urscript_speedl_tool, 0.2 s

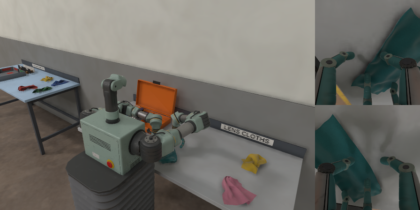R 134 936 1251, -2 100 -1, 63 0 -78, 70, tips 0 -43 147, 37 21 146, -37 22 146. L -1 936 1219, 2 100 0, 35 -1 94, 70, tips 0 43 147, 37 -22 147, -37 -21 146. Base. Camera 966, 0 43 90, 100 -1 0

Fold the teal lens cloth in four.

speedl(in_tool([0.001, 0.000, 0.032, 0.00, 0.00, 0.00]), a=5) # right
rq_move(128) # right
set_thumb([0.000, 0.000, 0.000]) # right
set_index([0.000, 0.000, 0.000]) # right
set_middle([0.000, 0.000, 0.000]) # right
speedl(in_tool([0.002, 0.002, 0.031, 0.00, 0.00, 0.00]), a=5) # left
rq_move(129) # left
set_thumb([0.000, 0.000, 0.000]) # left
set_index([0.000, 0.000, 0.000]) # left
set_middle([0.000, 0.000, 0.000]) # left
set_base([0.000, 0.000, 0.00])
